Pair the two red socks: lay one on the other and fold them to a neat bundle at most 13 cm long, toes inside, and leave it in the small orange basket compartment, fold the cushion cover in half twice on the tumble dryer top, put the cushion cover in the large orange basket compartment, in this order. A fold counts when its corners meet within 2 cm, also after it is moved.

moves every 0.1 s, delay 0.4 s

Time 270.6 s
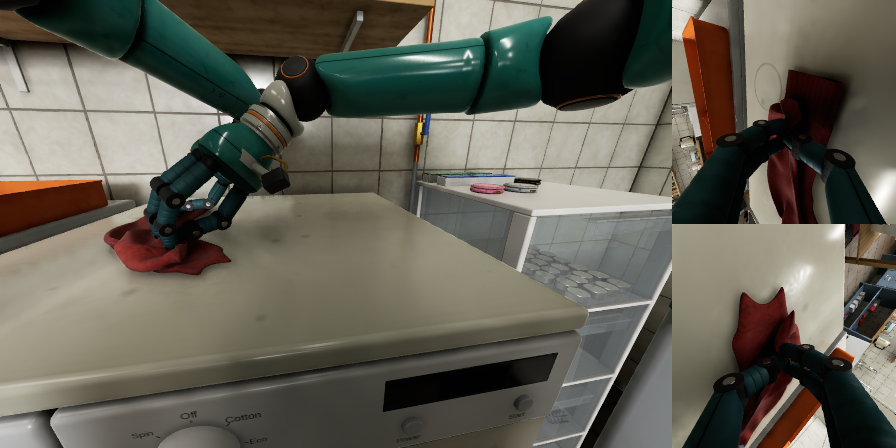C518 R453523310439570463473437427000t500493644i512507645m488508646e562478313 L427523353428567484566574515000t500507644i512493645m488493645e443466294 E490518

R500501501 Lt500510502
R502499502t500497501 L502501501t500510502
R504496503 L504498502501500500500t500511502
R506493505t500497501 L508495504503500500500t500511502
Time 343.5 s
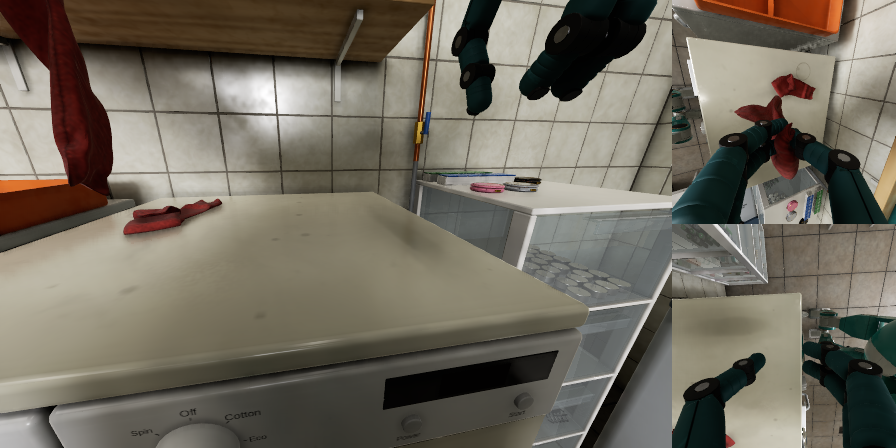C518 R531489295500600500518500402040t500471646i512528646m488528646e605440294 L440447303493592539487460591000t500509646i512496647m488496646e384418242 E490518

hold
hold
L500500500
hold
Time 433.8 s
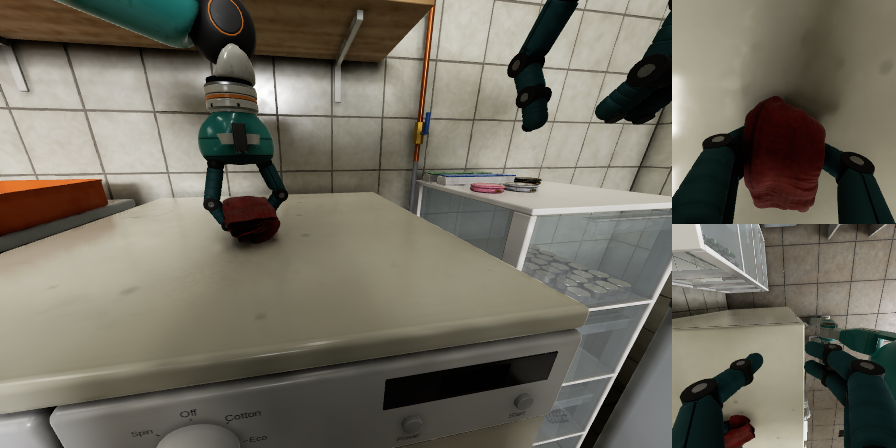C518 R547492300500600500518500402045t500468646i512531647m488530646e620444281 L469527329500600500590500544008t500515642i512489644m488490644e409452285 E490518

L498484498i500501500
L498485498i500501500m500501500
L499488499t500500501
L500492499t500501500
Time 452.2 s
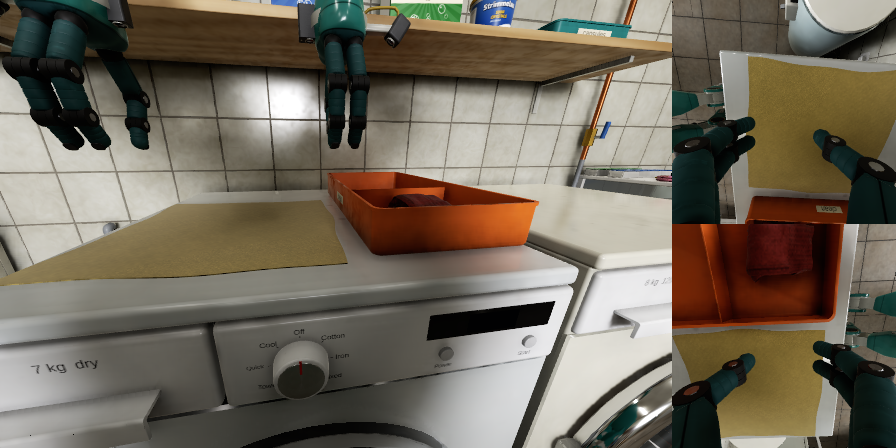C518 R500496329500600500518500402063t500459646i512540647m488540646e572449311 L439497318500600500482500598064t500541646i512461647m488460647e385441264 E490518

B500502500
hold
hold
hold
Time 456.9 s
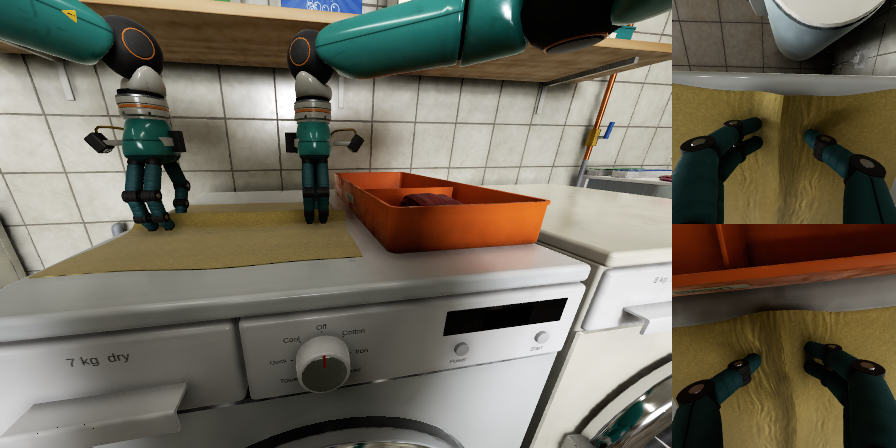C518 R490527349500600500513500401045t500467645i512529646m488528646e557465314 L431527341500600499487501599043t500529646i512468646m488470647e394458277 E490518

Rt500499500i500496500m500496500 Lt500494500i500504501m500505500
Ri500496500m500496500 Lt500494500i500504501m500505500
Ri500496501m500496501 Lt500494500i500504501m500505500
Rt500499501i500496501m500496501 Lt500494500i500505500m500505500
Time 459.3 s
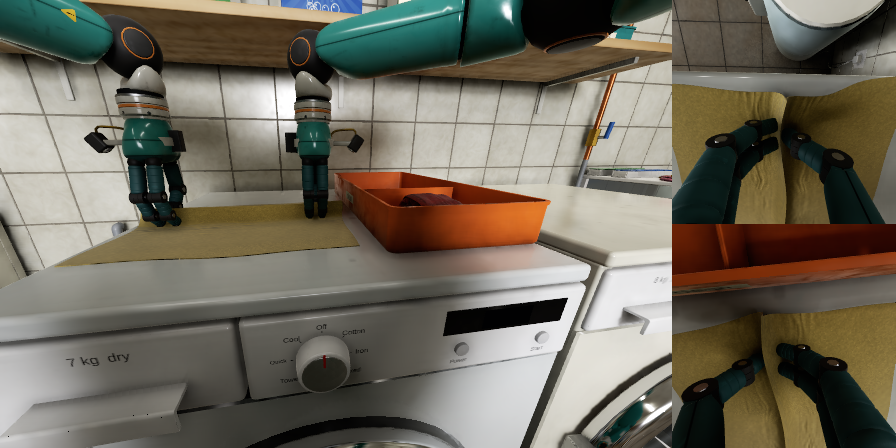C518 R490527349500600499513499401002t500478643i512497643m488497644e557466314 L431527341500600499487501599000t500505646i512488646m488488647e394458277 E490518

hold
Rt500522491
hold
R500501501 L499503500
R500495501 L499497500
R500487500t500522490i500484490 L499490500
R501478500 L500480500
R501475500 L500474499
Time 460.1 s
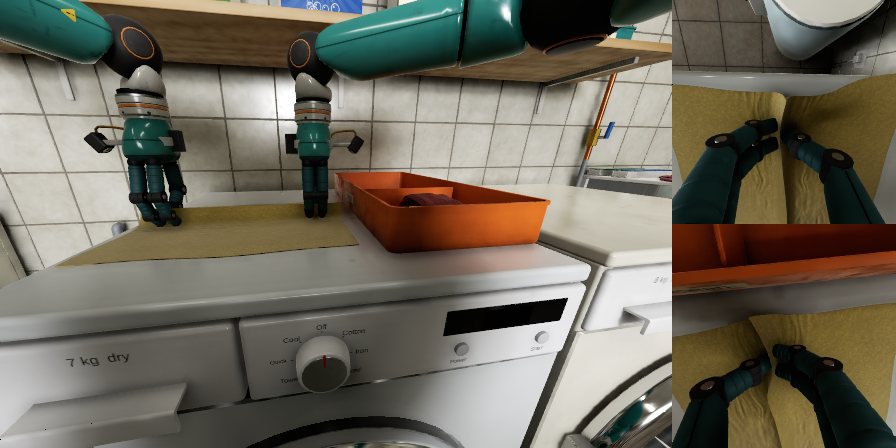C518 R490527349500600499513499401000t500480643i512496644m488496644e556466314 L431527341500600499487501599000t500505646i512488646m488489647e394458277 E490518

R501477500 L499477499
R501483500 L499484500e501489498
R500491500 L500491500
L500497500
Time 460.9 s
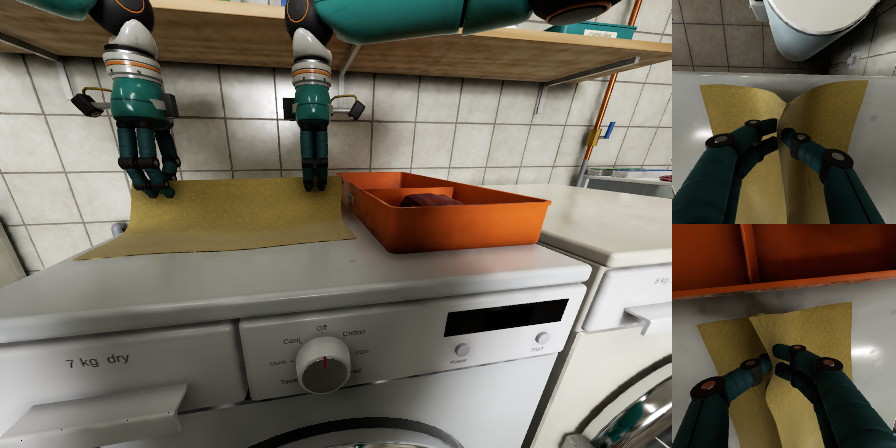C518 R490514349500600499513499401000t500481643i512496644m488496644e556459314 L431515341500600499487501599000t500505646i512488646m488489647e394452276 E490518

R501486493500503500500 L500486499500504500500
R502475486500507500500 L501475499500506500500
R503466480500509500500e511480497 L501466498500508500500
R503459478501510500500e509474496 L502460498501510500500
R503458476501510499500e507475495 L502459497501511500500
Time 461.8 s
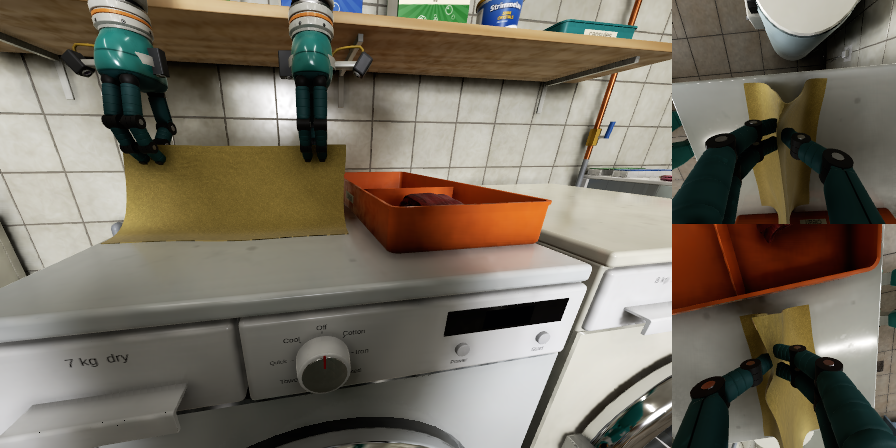C518 R491497339500600500498500400000t500481643i512496644m488496644e561448312 L432497340500600500502500600000t500505646i512488646m488489647e396444274 E490518

R507491476501517499500 L519492508504517500500
R507495475501518499500 L522495509504518501500
R507496475501518499500 L523496509504518501500
R507496475501518500500 L523496509504518501500
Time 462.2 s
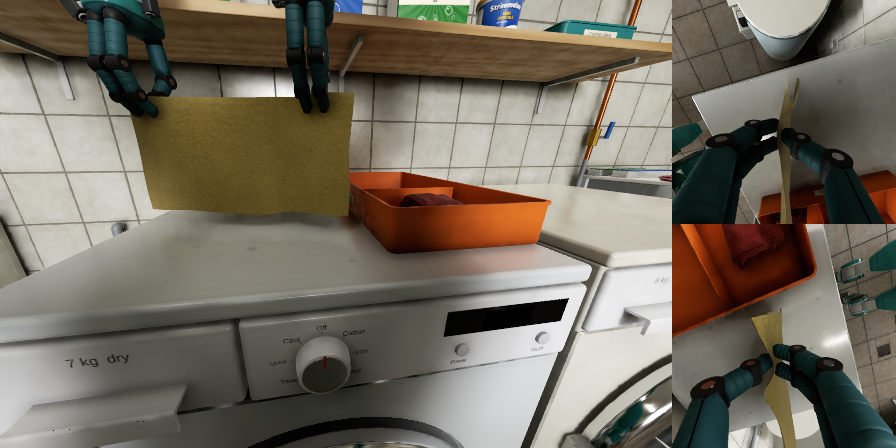C518 R493484329500600501478501402000t500481643i512495644m488496644e565441310 L436484341500600502522498598000t500505646i512488646m488489647e400439276 E490518

R507496477502518499500 L523496509505518500500
R507498479501518499500e507490495 L524497509505518500500
R506499483501518498500e504489495 L527500510504518500500
R505501487502518497500 L530502512504518500500
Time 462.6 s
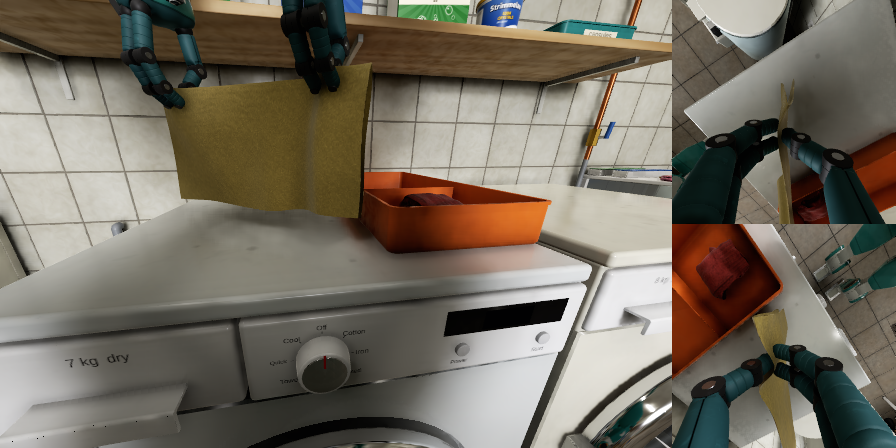C518 R496481317502600503453503412000t500481643i512495644m488495644e569438308 L445481345500600508547493588000t500505646i512488646m488489647e406439279 E490518

R505503491502518497500 L533503513504518499500
R504505494501518497500 L534505512504517499500
R504505495502518496500 L535505512504517499500
R504504494502518496500t500521490 L536504513504518499500
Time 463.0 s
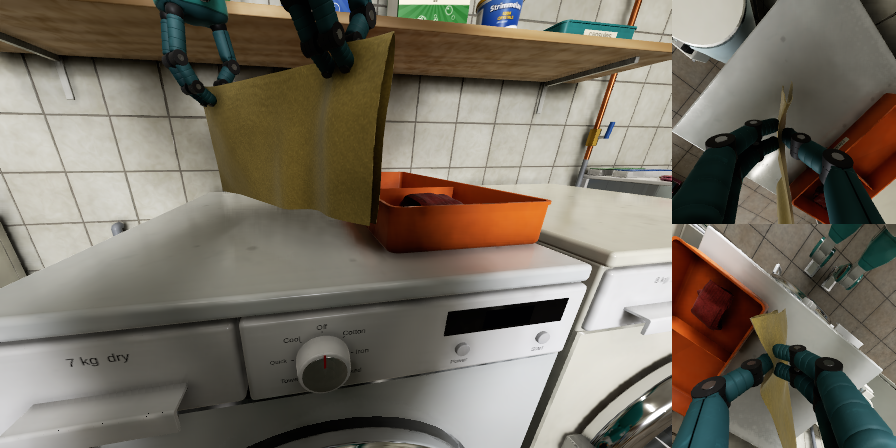C518 R499480309505600505431507428000t500481643i512495644m488495644e571433306 L457481349503599513570488571000t500504646i512488646m488489647e413439283 E490518

R504504494502518497500 L536504513505518499500
R504505495502518497500 L536504513505518499500
R504504495502517497500e496493497 L534504512504517499500
R504503495501515497500 L531504511504516499500
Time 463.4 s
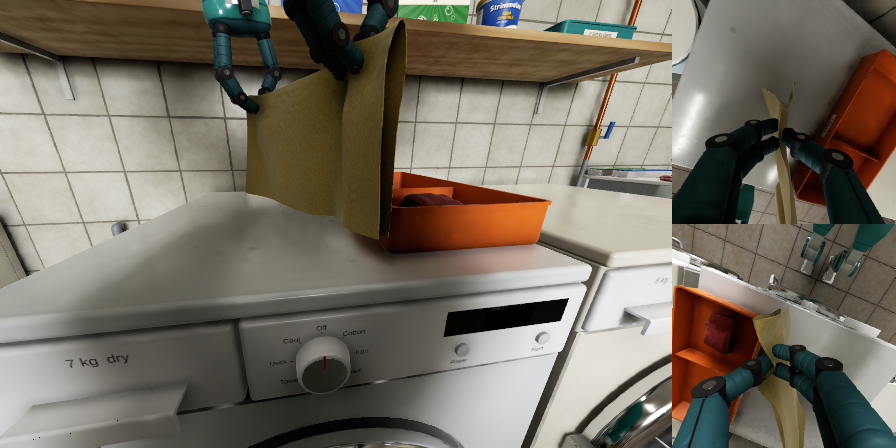C518 R501482306512599506415513449000t500482643i512495644m488494644e569432306 L473483355509598517586484549000t500504646i512488646m488489647e423442287 E490518

R503503496501511497500 L523503508503512499500
R501502498501508498500 L515502506502507500500
R500501498 L506500504502503500500
L501500502501501500500
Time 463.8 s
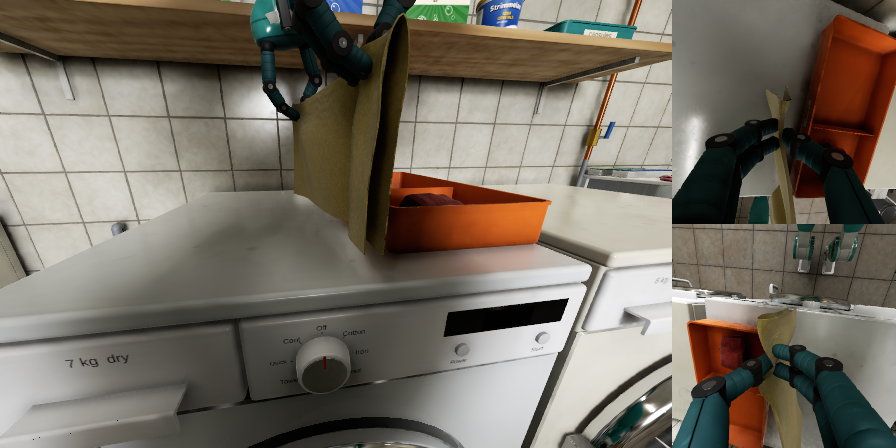C518 R503484304518598505405519474000t500482643i512495644m488494644e568430305 L488485360515597519595481523000t500504646i512488646m488489647e436444291 E490518

R500500499
hold
hold
hold
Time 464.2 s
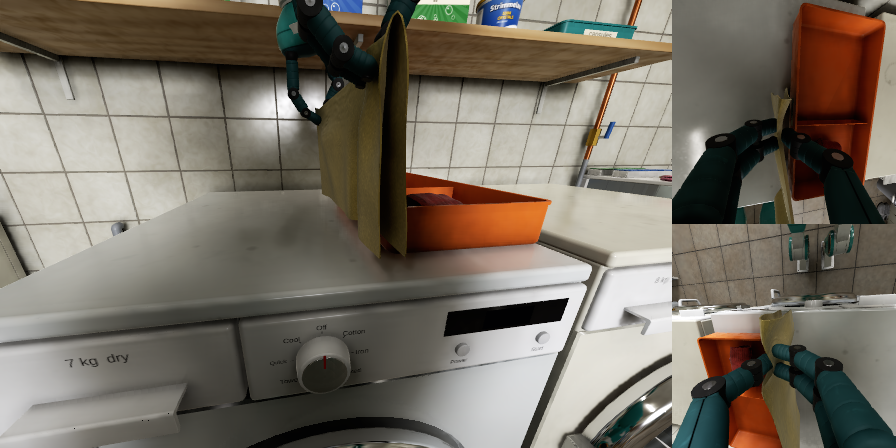C518 R504485303521598504404521484000t500481643i512495644m488495644e567429305 L494485362517596520597480513000t500504646i512488646m488489647e440445291 E490518

hold
hold
hold
hold
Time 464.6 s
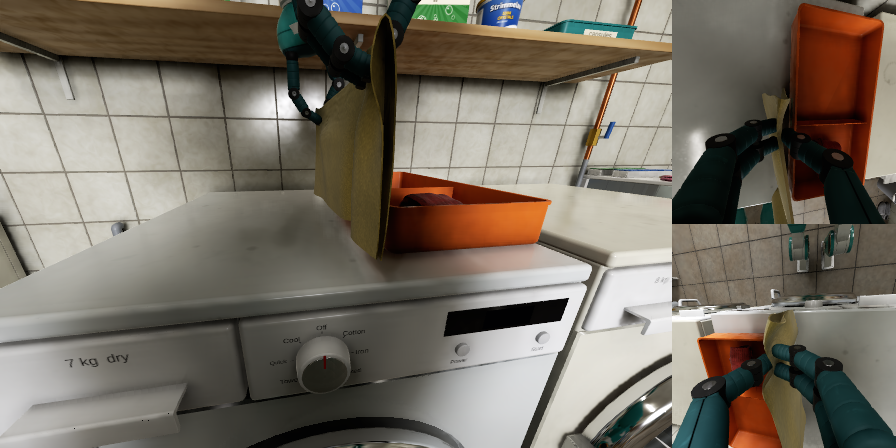C518 R504485303521598504404521484000t500481643i512495644m488495644e567429305 L495485362517596520597480512000t500504646i512488646m488489647e440445291 E490518

hold
hold
hold
hold
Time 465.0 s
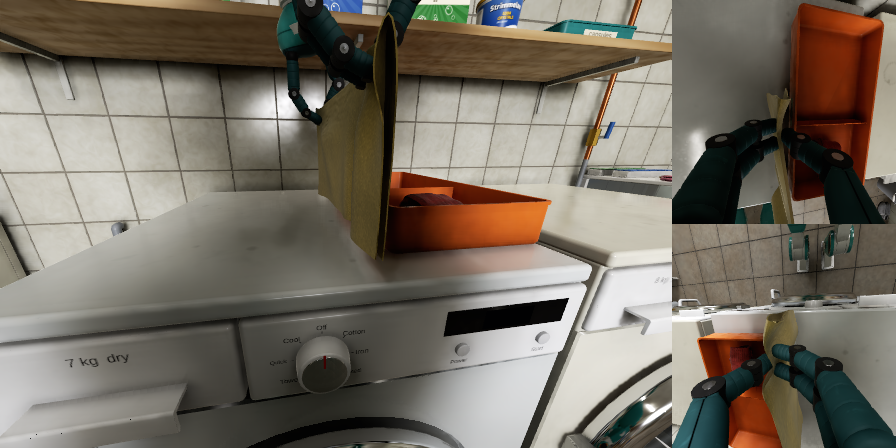C518 R504485303521598504404521484000t500481643i512495644m488495644e567429305 L495485362518596520597480512000t500504646i512488646m488489647e440445291 E490518

hold
hold
hold
hold
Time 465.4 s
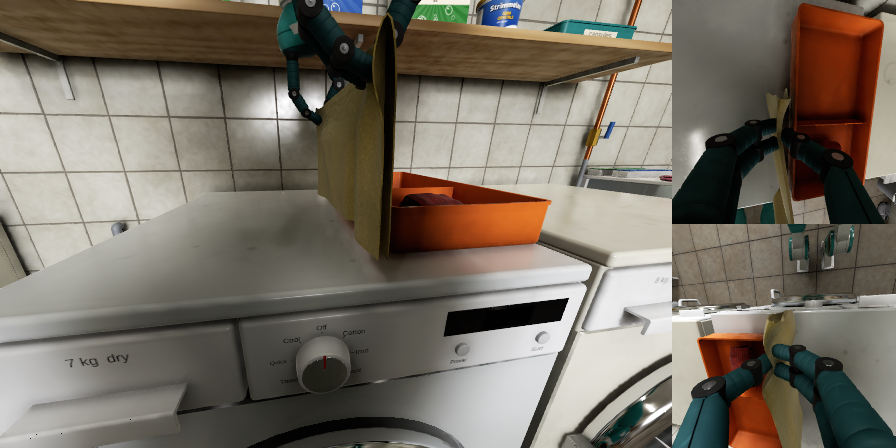C518 R504485303521598504404521484000t500481643i512495644m488495644e567429305 L495485362518596520597480512000t500504646i512488646m488489647e440445291 E490518

hold
hold
hold
hold
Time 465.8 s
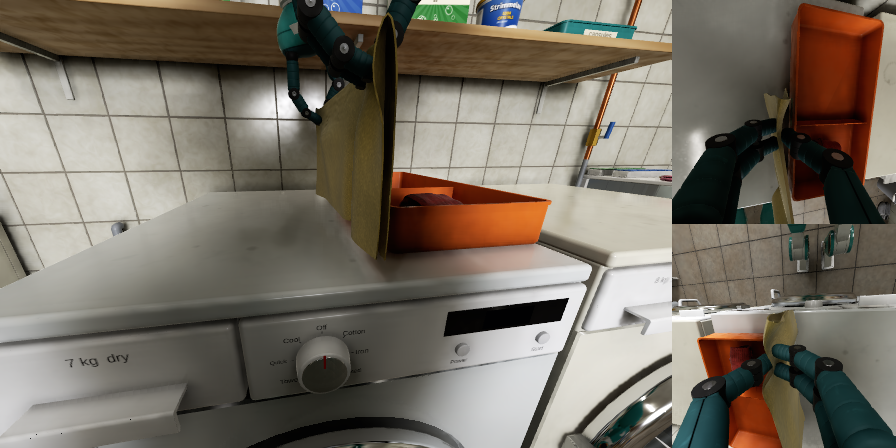C518 R504485303521598504404521484000t500481643i512495644m488495644e567429305 L495485362518596520597480512000t500504646i512488646m488489647e440445291 E490518

hold
hold
hold
R498504499 L496503500500499499500
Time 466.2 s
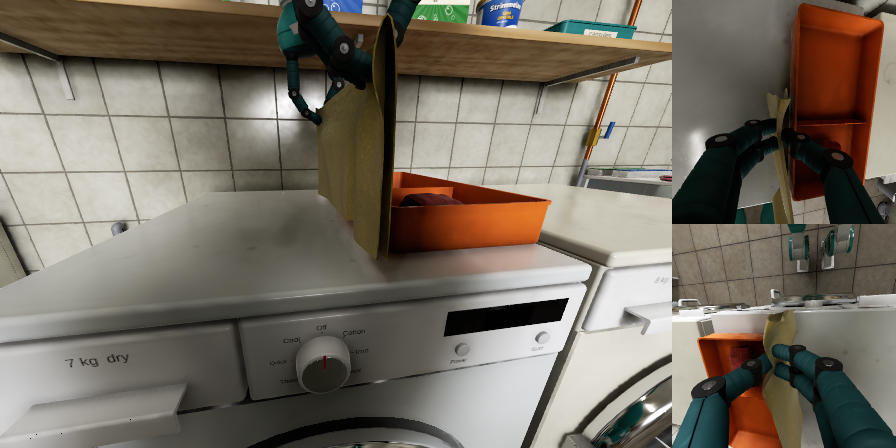C518 R504485303521598504404521484000t500481643i512495644m488495644e567429305 L495485362518596520597480512000t500504646i512488646m488489647e440445291 E490518

R496508498500500499500 L494508500
R492515498500500497500 L490516500500500498500
R489522498500500497500 L487522499499500496500
R484526497500500497500 L482525499499500496500
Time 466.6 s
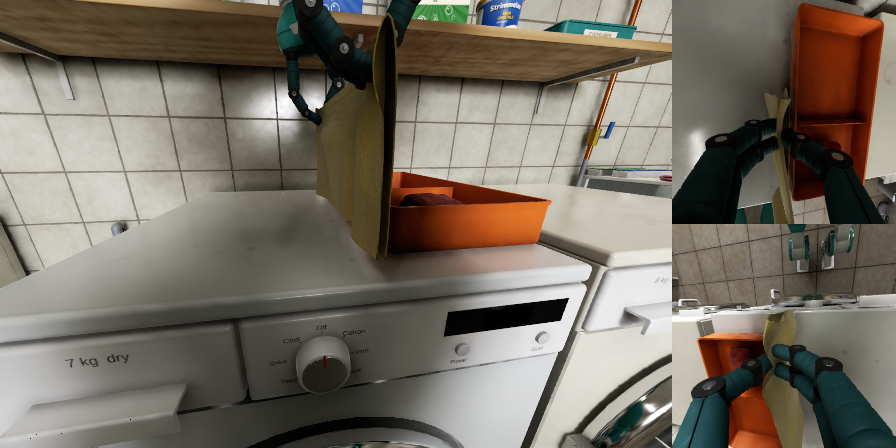C518 R504485303520598504404521484000t500481643i512495644m488495644e567430305 L494486362518596520597479513000t500504646i512488646m488489647e439445291 E490518

R481526496500500497500 L478525498499500497500
R477525495500500497500 L475525497498500497500
R475525495e468509501 L473525496497500497500
R474525495501500498500e469510500 L472525496497499497500
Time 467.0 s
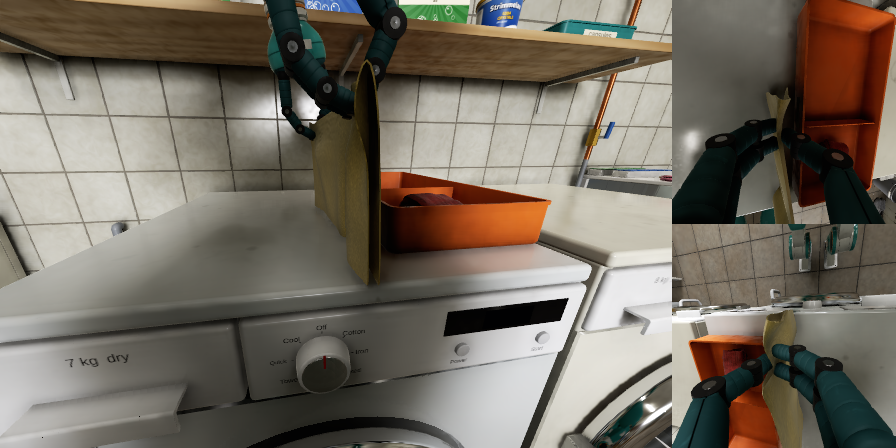C518 R499494302525597504405525484000t500481643i512495644m488495644e560433307 L490494361522596519596475512000t500504646i512488646m488489647e431450291 E490518

R474524495e467513499 L472524497497499498500
R474524494e472514499 L473523497496500499500e482511495
R475522495499500502500 L473522497496500501500e485508494
R476520495499500504500 L474519497496499503500e490505496
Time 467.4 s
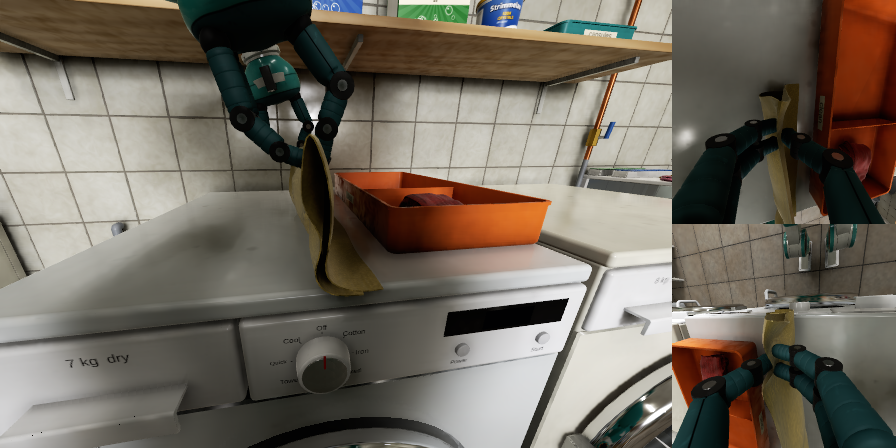C518 R489505301529596505406529484000t500481643i512495644m488495644e546438308 L479505359527595515595471513000t500504646i512488646m488489647e420457290 E490518

R477520495499499506500 L475521496496499506500
R478519496499499508500 L477519497496499508500
R479518496498500510500 L477517497495499508500
R481516496498500511500 L480516497495499509500
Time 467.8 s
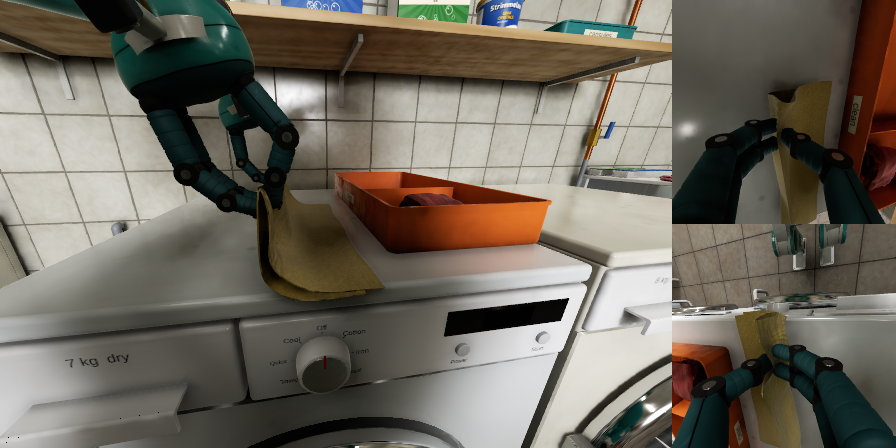C518 R478514299527596504405527484000t500481643i512495644m488495644e536444307 L468515358526596510595473514000t500504646i512488646m488489647e414461288 E490518

R484514496498500511500 L483514497496499511500
R487511497498500511500 L486511498497499512500
R490510498498500511500 L489509499498499511500
R493507498498500509500 L492506500498500508500
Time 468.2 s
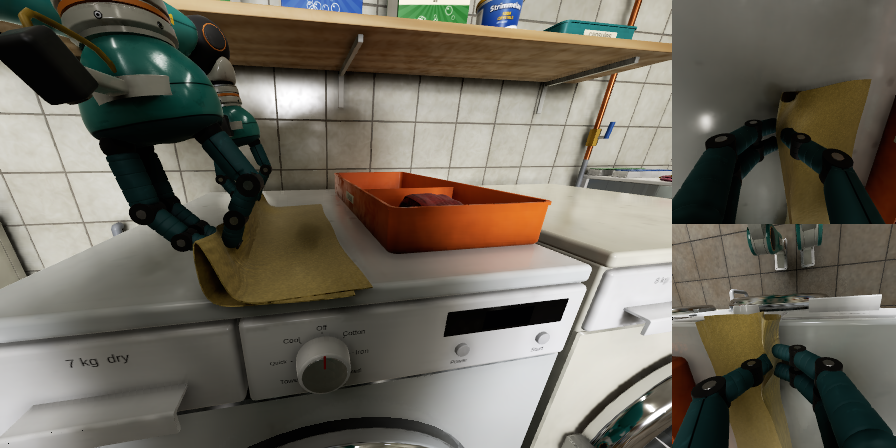C518 R469522297514599503402514484000t500481643i512495644m488495644e534450308 L459522356514599503598485516000t500504646i512488646m488489647e414463288 E490518

R496504498499499506500 L494504500499500506500
R498502499
R499501499499500502500
R500501499499500501500
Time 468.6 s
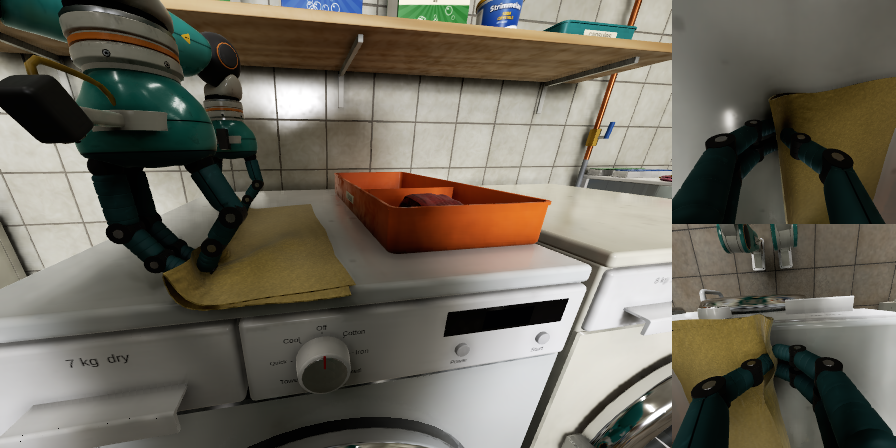C518 R464526296500600500401500484000t500481643i512495644m488495644e537454310 L454526355500600500599500517000t500504646i512488646m488489647e418463290 E490518

hold
hold
hold
Lt500496497i500492500m500496499
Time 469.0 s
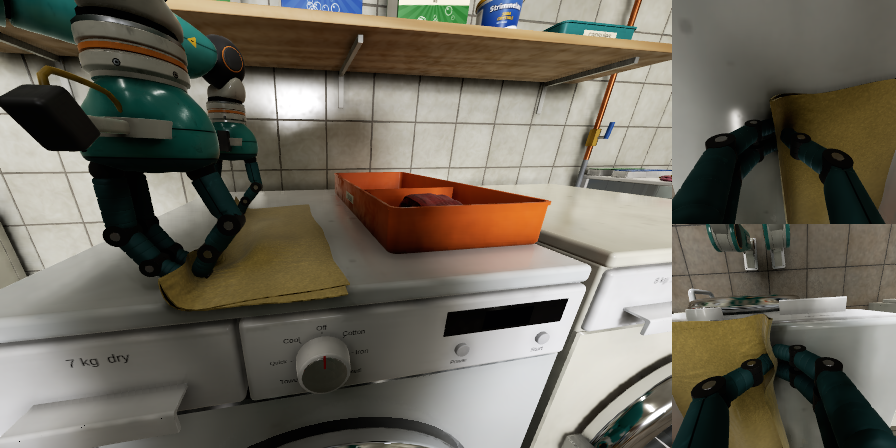C518 R464526296496600499401496483000t500481643i512495644m488495644e539455311 L454526355497600500599503516000t500504646i512488646m488489647e419463290 E490518

Lt500505500i500487501m500489500
Li500487501
Li500486501m500487501
Li500486500m500486500
Li500486500m500486500
Li500489499m500486499
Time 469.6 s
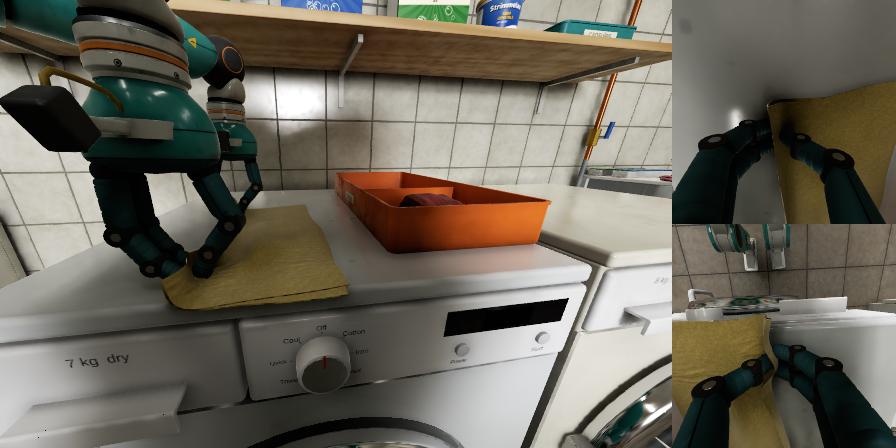C518 R464526296497600499401497483000t500482643i512495644m488494644e539455311 L454527356497600500599503517010t500506645i512478647m488481647e419463290 E490518

Lm500489499
Li500496500
Li500498500
hold
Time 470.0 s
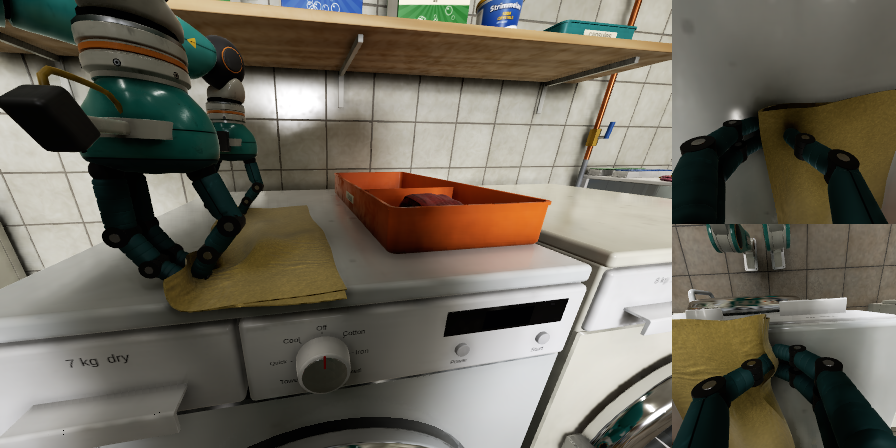C518 R464526296497600499402496483000t500482643i512495644m488494644e539455311 L453527355497600500599503517027t500508645i512463647m488466647e419463290 E490518

hold
Rt500496503i500509500m500509500
hold
Ri500509500m500509500
Rt500497501i500512502m500512502
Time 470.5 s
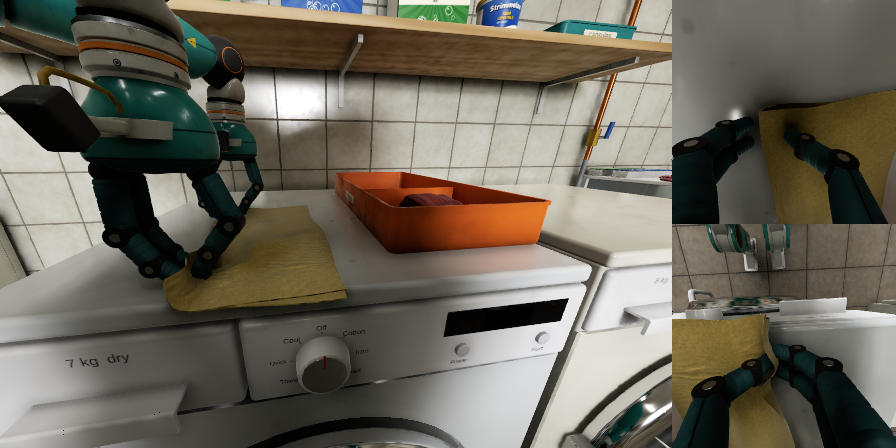C518 R464526296496600499402496483000t500482643i512495644m488494644e539455311 L453527355497600500599503517032t500508645i512459647m488459646e419463290 E490518

Ri500513503m500513503
Ri500514503m500513503
Ri500514502m500514502
Ri500514501m500513501
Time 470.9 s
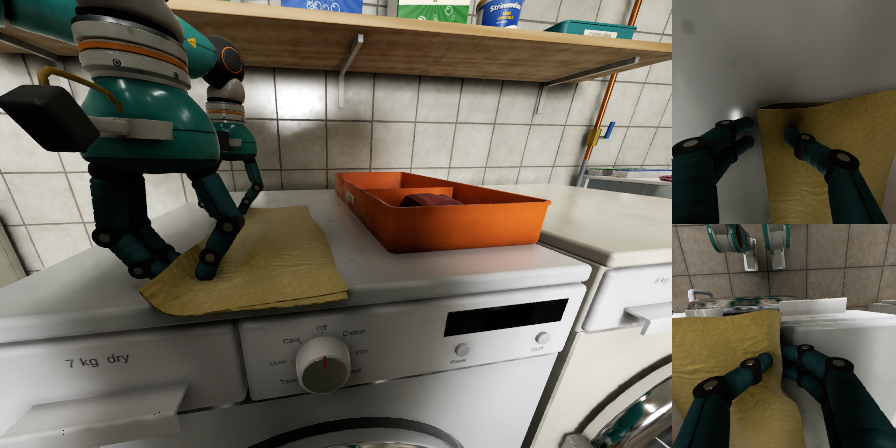C518 R464526296496600499402496483009t500479646i512505644m488504644e539455311 L453527355497600500599503517032t500508645i512459647m488459646e419463290 E490518

Ri500514501m500513501
Ri500514500m500514500
Ri500514500m500514500
Ri500512499m500514499
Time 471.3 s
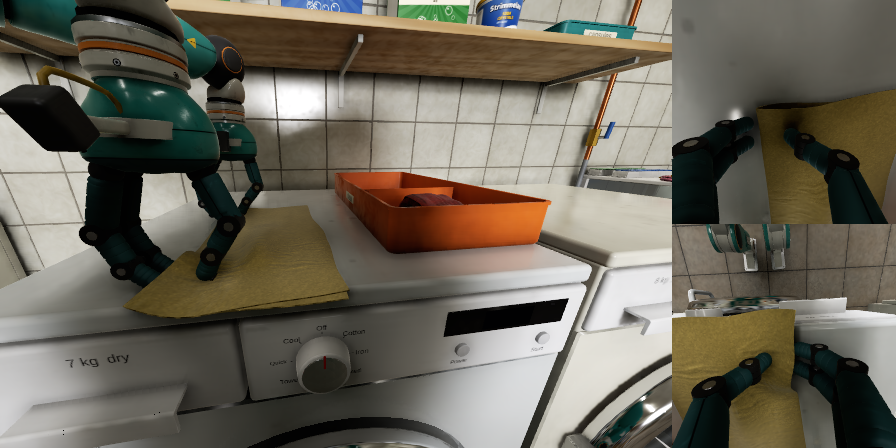C518 R464526296496600499402496483026t500478646i512521647m488520647e539455311 L453527355497600500599503517032t500508645i512459647m488459646e418463290 E490518

R500499500 L500500500
R500496500 L500497500
R500492500m500502500 L500492500
R501485500500499500500 L500485499500499500500
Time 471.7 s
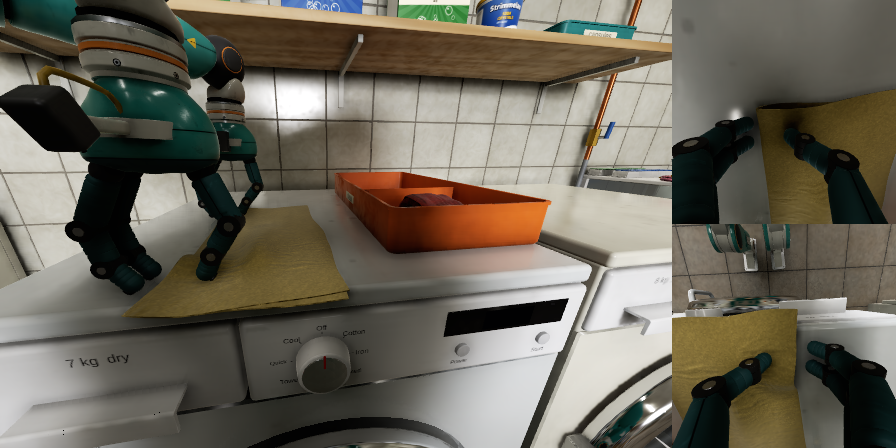C518 R464526296496600499402496483041t500478646i512537647m488536647e539455311 L453527355497600500599503517032t500508645i512459647m488459646e419463290 E490518

R502480501500498500500e502485498 L500480497500497500500
R507480504500494500500e506486499 L498480493500493500500
R512483506501489499500 L496483488500489500500
R516486508501485499500 L495486485500486499500
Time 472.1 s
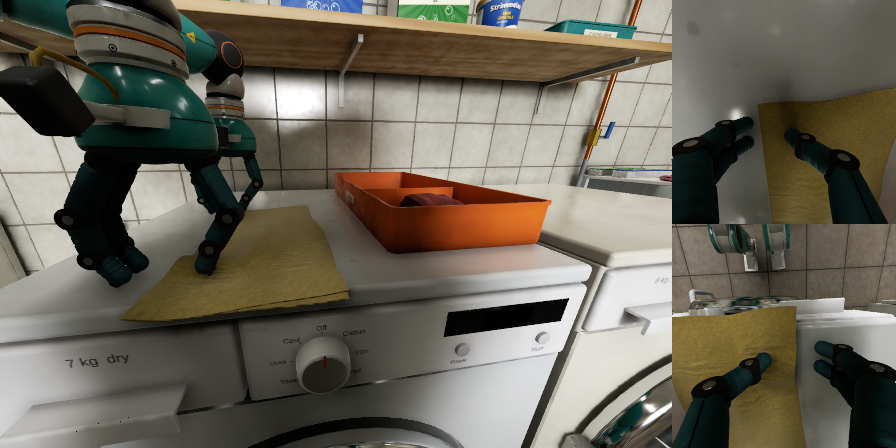C518 R464523296496600499402496482046t500478646i512541647m488541646e539453310 L453523355497600499598503517033t500509645i512459647m488459646e418461290 E490518

R518489510500482499500 L494488482500483499500
R519490511500481499500 L494489481500481499500
R520490510500482499500 L495489481500481499500
R520490510500482499500 L495490480499482499500
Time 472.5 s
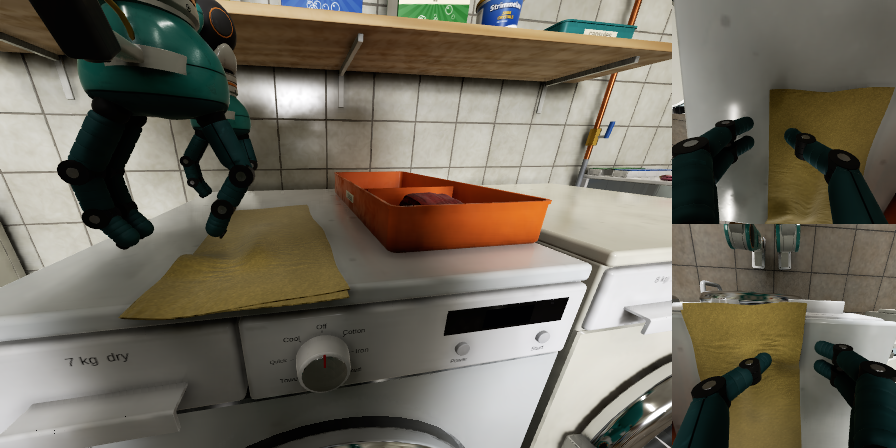C518 R469515298497600500405497468046t500478646i512541646m488541647e544448311 L452515351497600500595503532033t500509645i512459647m488459646e413456287 E490518

R519490510500481499500 L494490480499482499500
R519490510500481499500 L494490481500481499500
R519490511501482499500e518494499 L494490481500481500500
R518491510501482499500 L496491481500482500500
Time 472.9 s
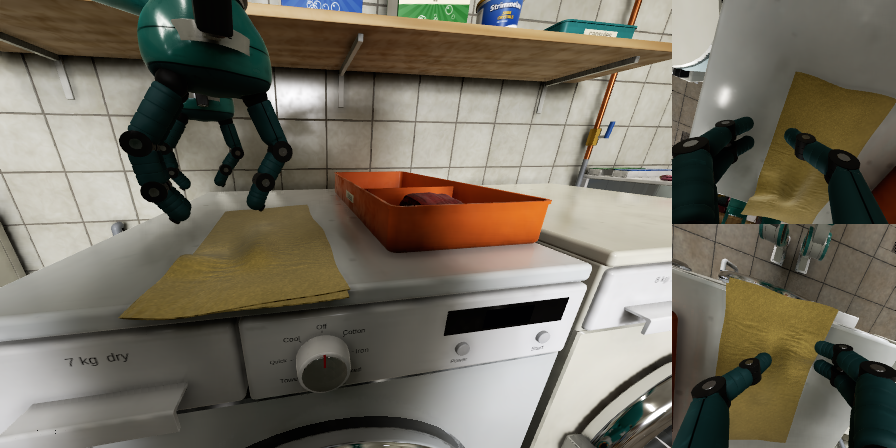C518 R477510303498600499418498443046t500478646i512541646m488541647e553448312 L450510342499600500582501558033t500509645i512459647m488459646e404453282 E490518

R515492509500482499500 L499493482500482499500
R511495509500481500500 L503495483499481499500e493490492
R508497509500481500500 L506497483499481500500e496491494
R506499508500482499500 L508499483499482500500
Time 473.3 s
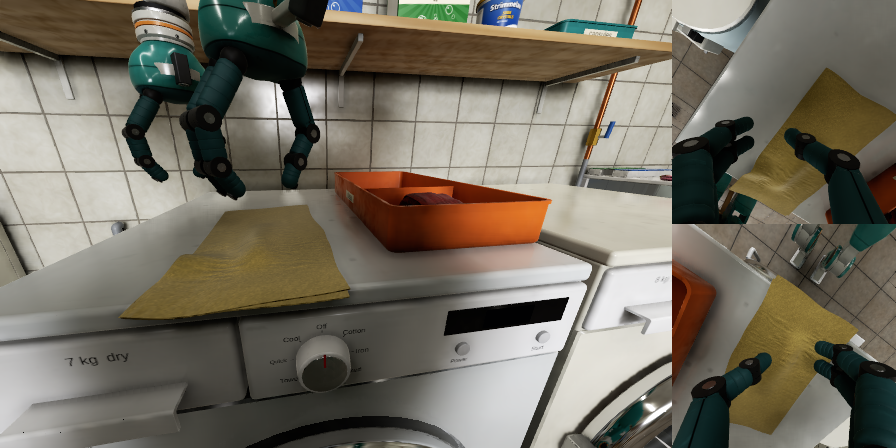C518 R485506308500600500438500422046t500478646i512541646m488541647e561446311 L447506334499600500562500578033t500509645i512459647m488459646e397449277 E490518

R505500508500482500500 L508500484499482500500
R505500508500481500500 L508500484500481500500
R506498508500481500500 L508498483500481500500
R505498508500482500500 L508498483499482500500
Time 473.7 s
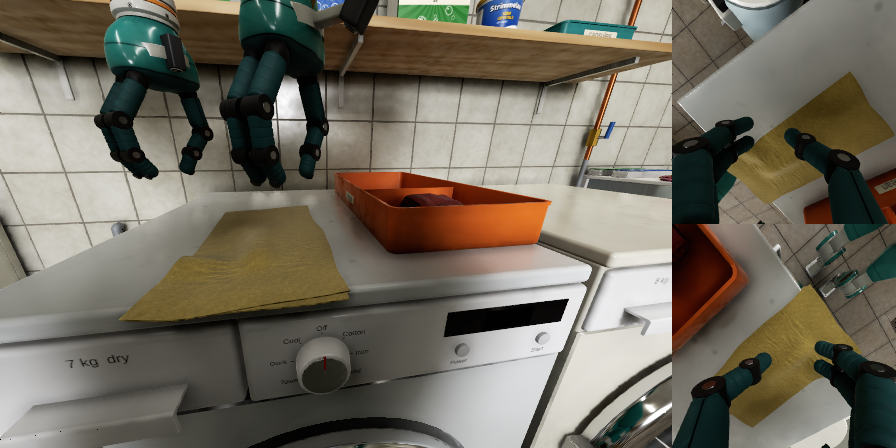C518 R489505311500600500462500407046t500478646i512541646m488541647e565447311 L449505326500600500538500593033t500509645i512459647m488459646e394447274 E490518

R505499508500482500500 L508499484499482500500
R505500508500482500500 L508500484500482500500
R505499507500484500500 L507500485500483500500
R504499505500488500500 L506499489499488500500
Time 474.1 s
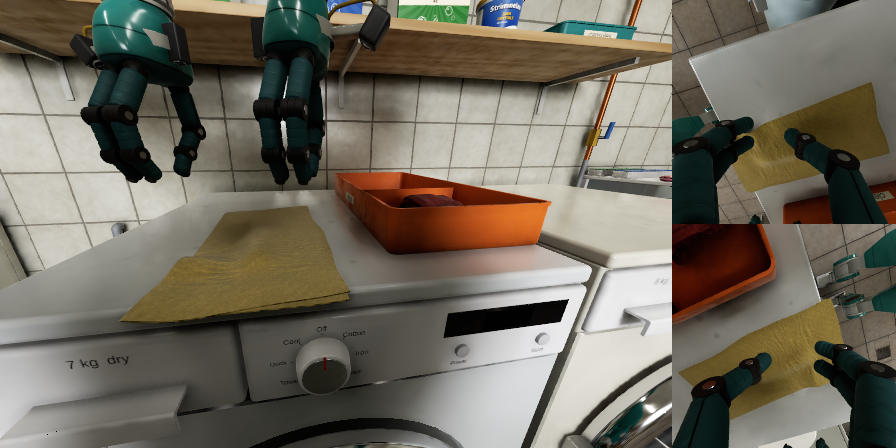C518 R492504315500600500490500401046t500478646i512541646m488541647e567449312 L453505319500600500510500599033t500509645i512459647m488459646e393445273 E490518

R502500503500492500500 L504499493499492499500
L502500497
L500500499500499500500
R500500500 L500500500
